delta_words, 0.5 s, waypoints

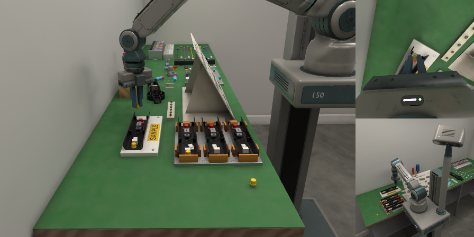R -149 369 972, -1 100 0, 83 0 55, 12. Base. Camera 446, -1 40 91, 100 1 0

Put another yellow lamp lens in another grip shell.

R right 136 up 1 near 141 cw 18 close 12 B500500500
